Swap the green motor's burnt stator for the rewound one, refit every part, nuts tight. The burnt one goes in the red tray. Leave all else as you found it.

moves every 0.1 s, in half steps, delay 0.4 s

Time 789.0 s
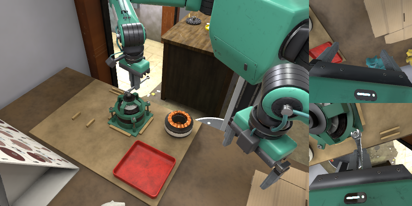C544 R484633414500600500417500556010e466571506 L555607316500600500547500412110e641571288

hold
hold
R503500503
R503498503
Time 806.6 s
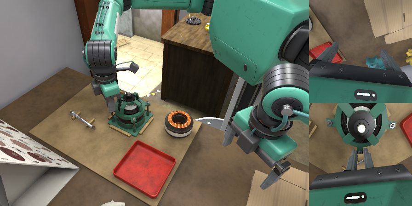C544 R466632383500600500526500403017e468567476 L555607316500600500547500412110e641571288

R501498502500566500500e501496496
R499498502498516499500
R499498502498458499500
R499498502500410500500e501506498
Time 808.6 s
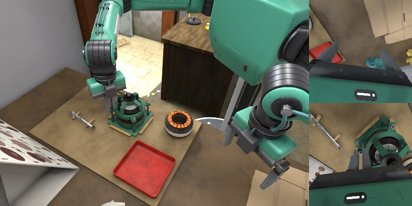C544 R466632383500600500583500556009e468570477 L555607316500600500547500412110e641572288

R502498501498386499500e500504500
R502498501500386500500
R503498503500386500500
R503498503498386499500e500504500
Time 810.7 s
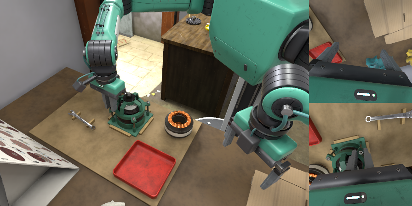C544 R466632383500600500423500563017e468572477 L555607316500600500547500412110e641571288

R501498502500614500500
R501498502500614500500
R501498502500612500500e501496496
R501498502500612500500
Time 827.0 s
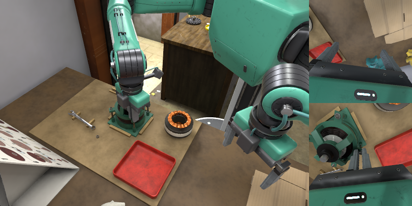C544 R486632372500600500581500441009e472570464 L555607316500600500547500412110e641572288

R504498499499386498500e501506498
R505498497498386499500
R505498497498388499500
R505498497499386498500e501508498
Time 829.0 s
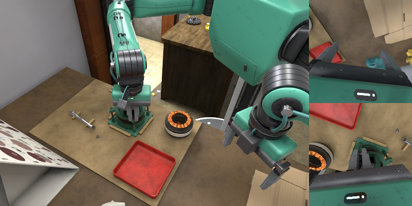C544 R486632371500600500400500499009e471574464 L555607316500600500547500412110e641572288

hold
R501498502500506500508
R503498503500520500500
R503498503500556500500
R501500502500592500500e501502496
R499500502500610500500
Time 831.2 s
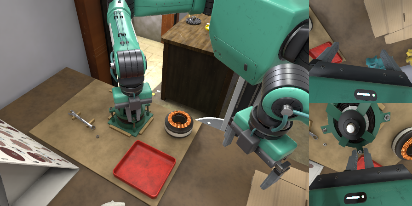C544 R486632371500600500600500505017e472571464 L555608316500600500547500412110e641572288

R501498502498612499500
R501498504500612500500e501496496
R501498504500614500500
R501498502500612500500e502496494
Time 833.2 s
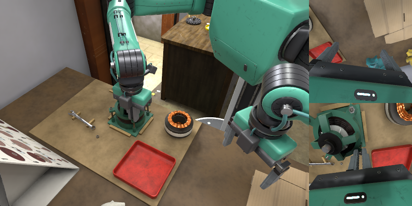C544 R486632372500600501592500460009e471572464 L555607316500600500547500412110e641572288

R504498499500386500500
R504498499500384500500e502506494
R504498499499386498500
R504498499499386498500e501504498
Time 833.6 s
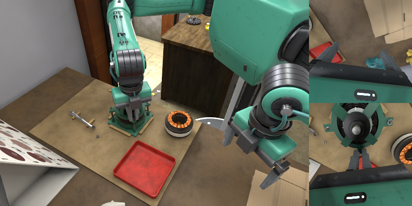C544 R486632372500600500585500553009e471572464 L555607316500600500547500412110e641572288

R506498500499384498500
R506498500499384498500
R506498502499386498500e501504498
R506498502498386499500
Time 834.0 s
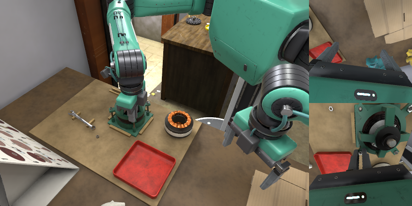C544 R486632372499600500524500597009e471573464 L555607316500600500547500412110e641572288

R506498502500386500500
R504498501501386498500e502506494
R503498503501394498500
R503498503501434498500
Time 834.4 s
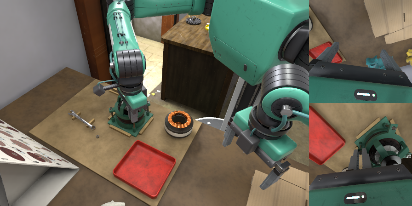C544 R486632371500600500432500574009e471574464 L555607316500600500547500412110e641572288

hold
R503498503498496499500
hold
hold
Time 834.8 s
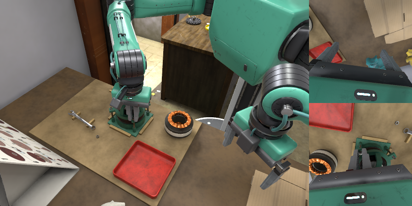C544 R486632371500600500400500503009e471574464 L555607316500600500547500412110e641572288

R503498503500508500508
R501498502500520500500
R501498502500556500500e502496494
R501498502500594500500
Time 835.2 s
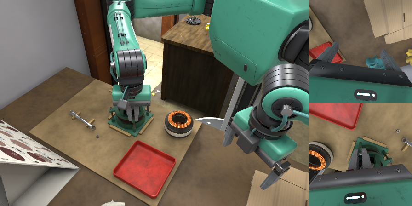C544 R486632371500600499400500498009e471575464 L555607316500600500547500412110e641572288

R499498502500612500500e501496496 Le500498500
R499500504500612500500
R501496502500612500500
R503496503500614500500e502496494
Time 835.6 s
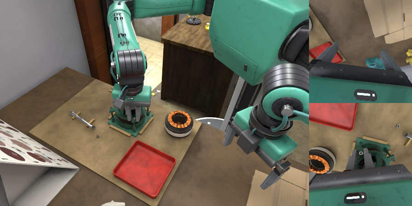C544 R486632371500600500404500529017e471574464 L555607316500600500547500412110e641571288

R501500502500614500500
R501498502499612502500
R501498504500612500500e501498498
R501498502500612500500 Le494510498
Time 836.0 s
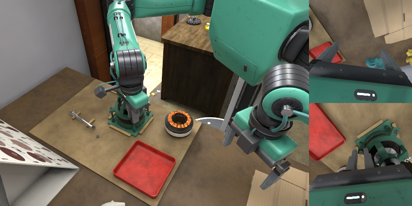C544 R486632371500600500449500586017e471574464 L555607316500600500547500412110e641571288

R501498502500612500500
R501498502500614500500e502498494
R499498504500614500500
R501498502499612502500
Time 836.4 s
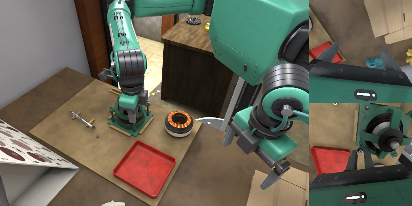C544 R486632371500600500542500591017e471573464 L555607316500600500547500412110e641571288

R501498502499612502500e502498494
R501498502500612500500
R501498502500612500500e502496494
R501498502500612500500
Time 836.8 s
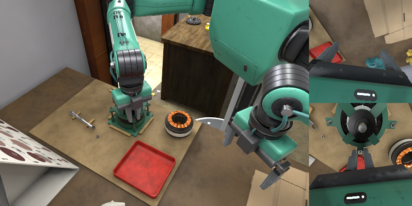C544 R486632371500600500596500527017e471572464 L555607316500600500547500412110e641572288

R501498502500612500500e501496496
R501500504500612500500
R499498502499614502500e502492499
R501498502499614502500 Le496510499
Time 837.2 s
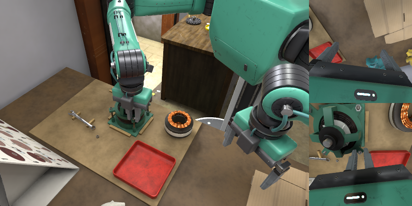C544 R486632371500600500583500444017e472571464 L555607316500600500547500412110e641571288

R501496502500612500500
R501496502498604499491
R501500504498566499500
R501498502500518500500
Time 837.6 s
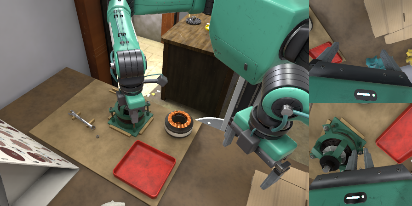C544 R486632371500600500512500401017e472569463 L555608316500600500547500412110e641572288

R501498502500458500500
R501498502500408500497e501504496
R499498502500388500500
R499498502500384500500
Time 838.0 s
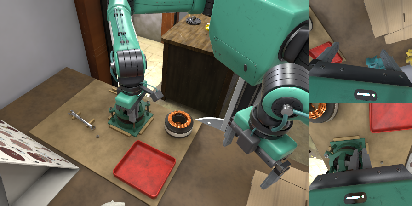C544 R486632371500600500453500412009e472569464 L555607316500600500547500412110e641572288

R500498500498386499500e500504500
R500498500498386499500
R500498500500386500500
R501498498500388500500e501506496
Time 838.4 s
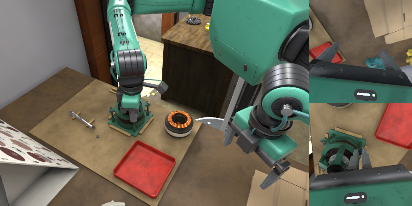C544 R486632372500600500517500402009e472571464 L555607316500600500547500412110e641572288

R501498498498386499500
R502498499498384499500
R502498499498386499500e501502496
R502498499498386499500
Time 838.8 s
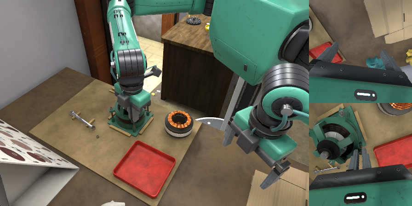C544 R486632372500600500586500449009e472571464 L555607316500600500547500412110e641572288

R502498499498386499500
R502498499500386500500e501506496
R504498499500386500500
R504498499499386498500e501506498
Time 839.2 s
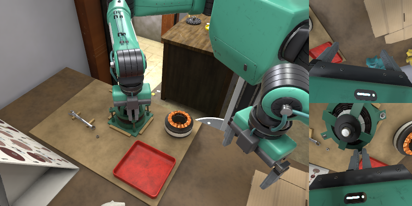C544 R486632372500600500594500534009e471572464 L555607316500600500547500412110e641572288

R504498499499384498500
R504498499499386498500e501504496
R504498499501386498500
R506498502501386498500
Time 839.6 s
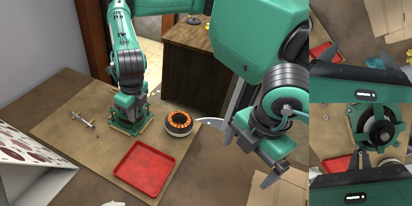C544 R486632372499600500535500594009e471573464 L555607316500600500547500412110e641572288

R504498501499384498500e500506500
R504498501499386498500
R504498501498386499500e501502498
R503498503500394500500
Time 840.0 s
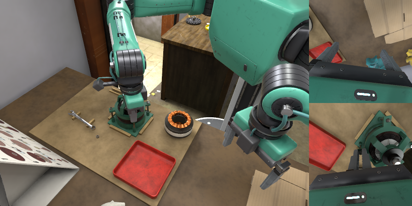C544 R486632371499600501451499587009e471574464 L555607316500600500547500412110e641572288

R503498503501436498500
R503498503501478498500
hold
hold
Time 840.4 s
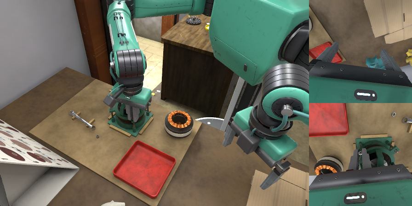C544 R486632371499600500402499518009e471574464 L555607316500600500547500412110e641572288

R501498502500508500508
R501498502500520500500
R501498502500556500500e501500496
R501498502500594500500
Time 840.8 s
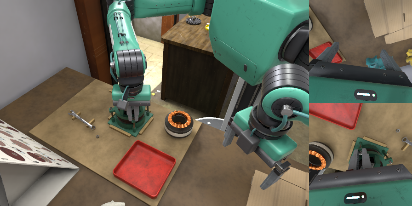C544 R486632371500600500400500499009e471574464 L555607316500600500547500412110e641572288

R501498502500608500500e501498496
R501500504499612502500
R501498504499614502500e501498496
R501498502500612500500
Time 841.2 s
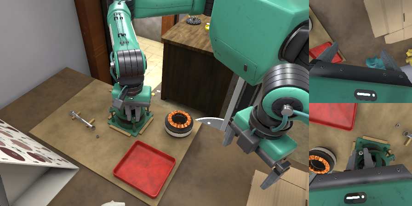C544 R486632371500600500404500529017e471574464 L555607316500600500547500412110e641572288

R499496502500612500500e501498496
R501498502499614502500
R501500502499612502500e502496499
R501500502500612500500 Le498504499
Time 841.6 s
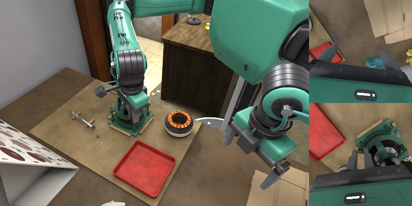C544 R486632371500600500459500591017e471574464 L555607316500600500547500412110e641572288

R501496502500612500500
R501494502499612502500
R501500504500612500500
R501498502500612500500e501502496
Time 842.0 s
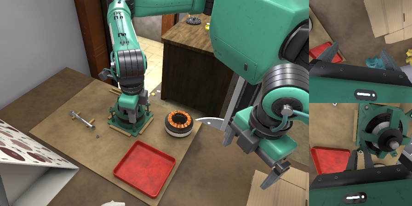C544 R486632371500600500543500590017e472572464 L555608316500600500547500412110e641572288

R501498502500612500500
R501498502499614502500e501494496
R501500502499612502500 Le496504499
R501498502500612500500
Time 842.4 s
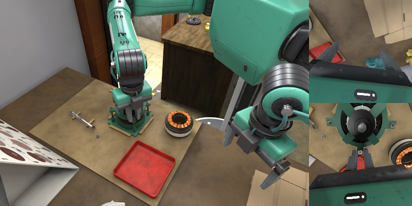C544 R486632371500600500596500527017e471572464 L555607316500600500547500412110e641571288

R501498502498614499500e501500496
R499498502498612499500
R501498504500612500500e501496496
R501498504500612500500
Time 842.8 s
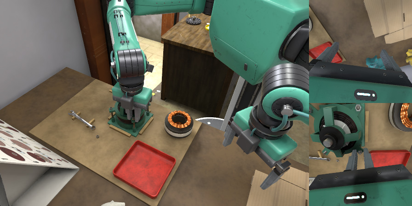C544 R487632371500600500583500444017e472572464 L555607316500600500547500412110e641572288

R501498502499612502500e502494494
R501500502500604500491
R501498502500566500500
R501498502500518500500
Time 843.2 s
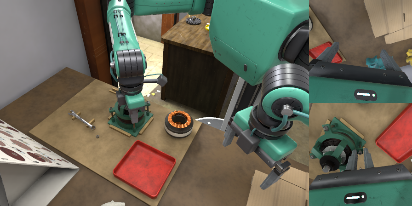C544 R486632371500600500511500401017e472570464 L555607316500600500547500412110e641571288

R501498502500458500500e502496499
R501498502498410499500 Le496508499
R501498502500388500500
R501498502500386500500
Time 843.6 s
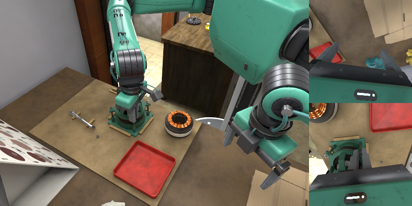C544 R486632371500600500453500412009e472570464 L555607316500600500547500412110e641571288

R500498500500384500500
R500498500500384500500e501506498
R500498500498384499500
R500498500499386498500
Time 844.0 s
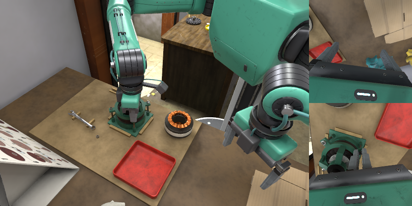C544 R486632372500600500516500401009e472570464 L555607316500600500547500412110e641572288

R502498499501386498500e502506494
R502498499500386500500
R502498499498386499500e501504496
R502498499498386499500
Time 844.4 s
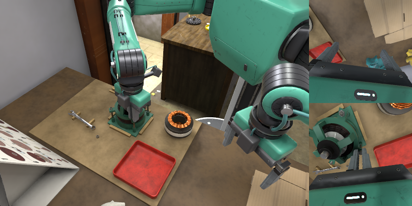C544 R486632372500600500586500450009e471572464 L555607316500600500547500412110e641572288

R502498499498384499500e501502496
R502498499498386499500
R504498499498384499500
R504498499499386498500e501506498
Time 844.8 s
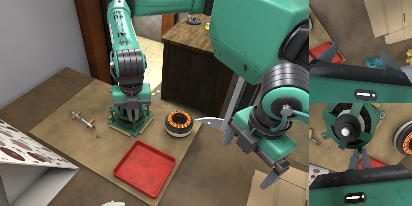C544 R486632372500600501597500523009e471572464 L555607316500600500547500412110e641572288

R504498499499386498500
R504498499498386499500
R504498501498386499500e501502498
R504498501501386498500
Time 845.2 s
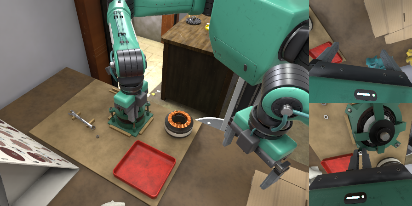C544 R486632372499600500534500594009e471573464 L555607316500600500547500412110e641572288

R504498501501386498500
R504498501499386498500e501504498
R504498501498386499500
R503498503498394499500
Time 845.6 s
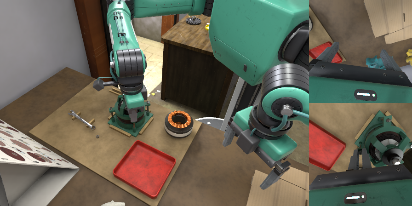C544 R486632371500600500460500592009e471573464 L555607316500600500547500412110e641572288

R503498503501434498500
R501498502500478500500
hold
hold
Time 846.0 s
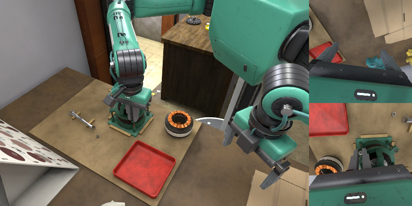C544 R486632371500600500402500518009e471574464 L555607316500600500547500412110e641572288

R501498502500508500508
R501498502500520500500e502498494
R501498502500552500500
R501498502500588500500e501498496
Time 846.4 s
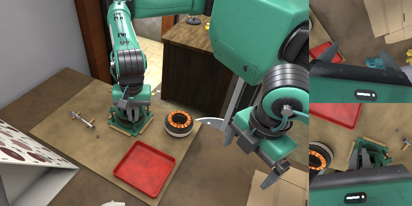C544 R486632371500600500400500499009e471575464 L555607316500600500547500412110e641572288

R501498502500606500500
R501498502500608500500e501498496
R501500502499608502500
R499498502499606502500e502496499
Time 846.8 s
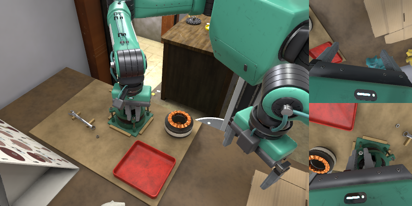C544 R486632371500600500404500528017e471574464 L555607316500600500547500412110e641572288

R501498502500608500500 Le496508499
R501496502500608500500
R501496502499606502500
R501502504500608500500
